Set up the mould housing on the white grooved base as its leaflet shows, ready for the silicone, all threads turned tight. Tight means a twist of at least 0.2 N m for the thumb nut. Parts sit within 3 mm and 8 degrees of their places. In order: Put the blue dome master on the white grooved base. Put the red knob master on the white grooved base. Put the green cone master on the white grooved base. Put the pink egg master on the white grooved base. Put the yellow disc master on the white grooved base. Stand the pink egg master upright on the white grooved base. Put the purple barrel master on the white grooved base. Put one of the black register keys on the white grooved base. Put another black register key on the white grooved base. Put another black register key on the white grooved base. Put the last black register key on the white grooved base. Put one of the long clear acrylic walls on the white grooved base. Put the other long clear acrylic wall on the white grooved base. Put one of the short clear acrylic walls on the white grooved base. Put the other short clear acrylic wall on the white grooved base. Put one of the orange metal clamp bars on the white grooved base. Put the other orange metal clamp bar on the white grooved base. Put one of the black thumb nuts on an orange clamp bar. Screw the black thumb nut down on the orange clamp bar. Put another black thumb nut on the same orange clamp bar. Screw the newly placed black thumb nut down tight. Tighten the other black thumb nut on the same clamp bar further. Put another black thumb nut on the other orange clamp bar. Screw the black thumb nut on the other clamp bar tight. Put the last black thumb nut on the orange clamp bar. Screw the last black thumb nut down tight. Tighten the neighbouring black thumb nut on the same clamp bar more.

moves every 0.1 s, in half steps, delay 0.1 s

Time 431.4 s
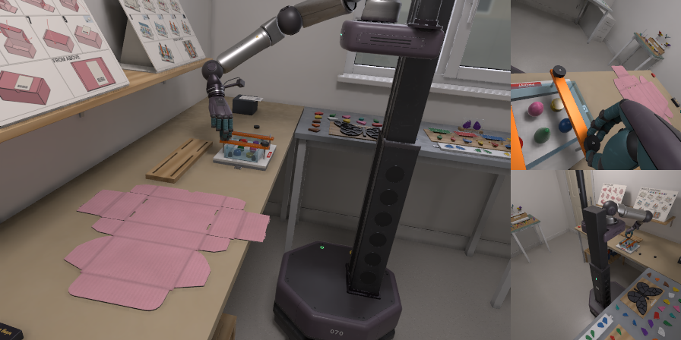C525 R477608547501600500534500406017t510529624i523561625m506562625r490540560l479540554e531511604

R500498500501534503500
R498498499501528503500t512533486m499483492r500501498l500501498
R498498499502518501500
R498498499500510500500
Rt515533486r499501499l500501499
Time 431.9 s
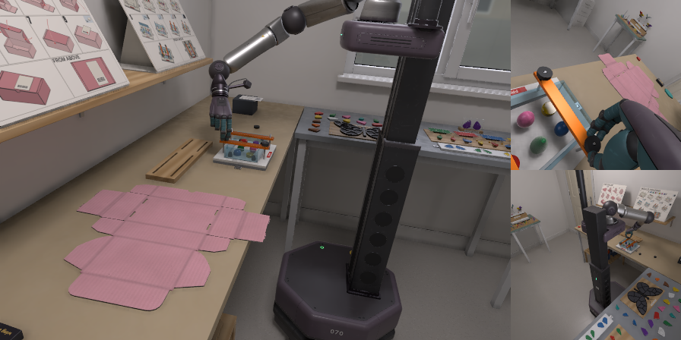C525 R477608547500600500517500402016t508530623i524560625m505563625r490541557l478541551e535510608

hold
Rt516534486r499501499
hold
R498498499501508503500t517534485r500501500
R498498499501520503500
R497498501499530502500
R497498501500536500500t518534485
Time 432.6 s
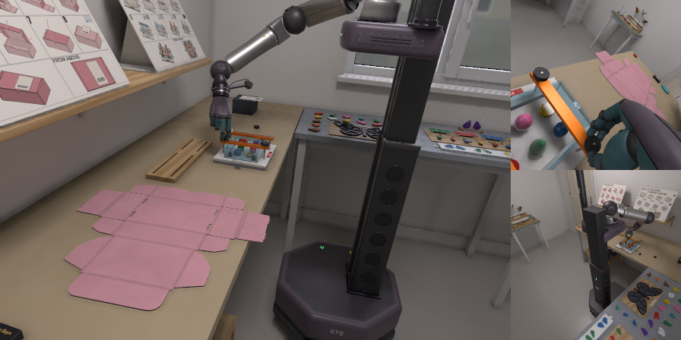C525 R477608547500600500512500401016t508530623i524560625m505563625r490543556l478542551e536510609

R497498501500532500500
Rt519534485i497482492
hold
Rt520534484i496482492
Ri494480491
